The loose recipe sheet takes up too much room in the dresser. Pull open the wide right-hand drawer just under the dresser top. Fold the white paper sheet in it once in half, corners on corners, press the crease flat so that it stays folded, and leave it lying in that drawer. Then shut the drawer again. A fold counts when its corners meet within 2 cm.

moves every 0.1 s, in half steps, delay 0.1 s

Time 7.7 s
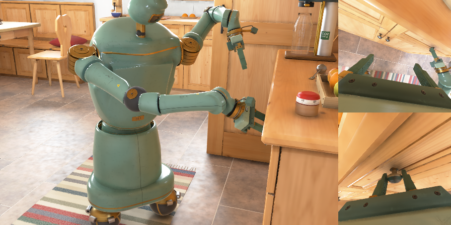C520 R591614523589545506480550415038e473598540 L585582610528588461477467408110e556538702

R440500520
R424500525
R414500529
R410500531
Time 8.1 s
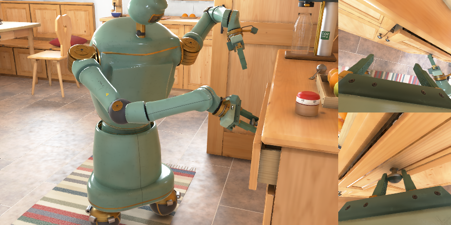C520 R575614528589546504479549415038e456610531 L585582610528588461477467409110e556538702

R409500532
R410500531
R410500531
R410498531
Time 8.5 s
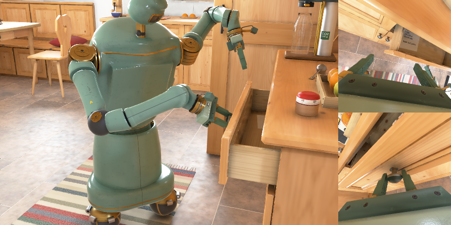C520 R555614534589546504478548415038e439617526 L585582610528588461477467409110e556538702

R407498531503498500500
R410498531
R410498531501500499500
R412498529
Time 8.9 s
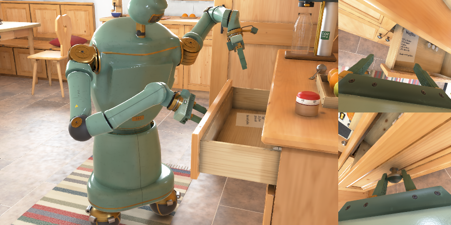C520 R538615540588547504478548415038e427620525 L585582610528588461477467409110e556538702

R412498529
R421496525
R435496521
R455496515
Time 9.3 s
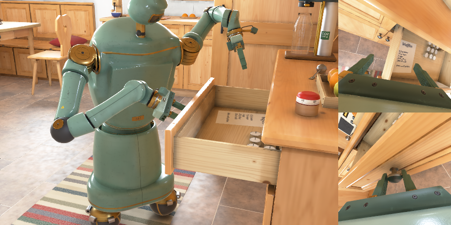C520 R520615546588547503478548415038e411622525 L584582610528588461477467409110e556538702

R472496509
R486496506
hold
R496496502
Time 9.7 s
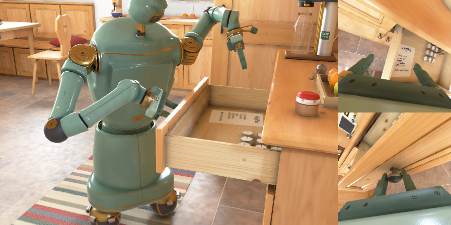C520 R515615547588547503478548415038e405622526 L585582610528588461477467408110e556538702

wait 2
L497502497501504499500
L496502493501510499500
L493502485503518497500
L491502478504526496500
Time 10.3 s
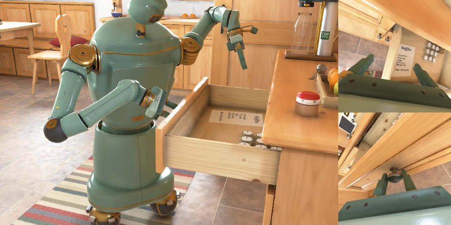C520 R515615547588547503478548415038e405622526 L584582609527588461474468409110e557538702

L489502473506530494500
L489504471506532494500
L489504471506534494500
L489504471505534491500
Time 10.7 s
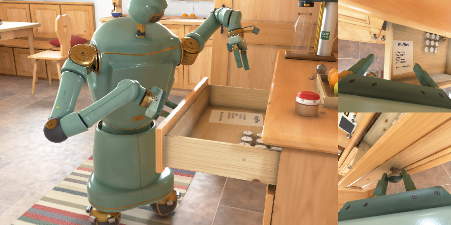C520 R515615547588547503478548415038e404622526 L582583603522589459454473416110e566540697

L487502471504534493500
L487502471506534494500
L489504471506534494500
L489504471506534494500
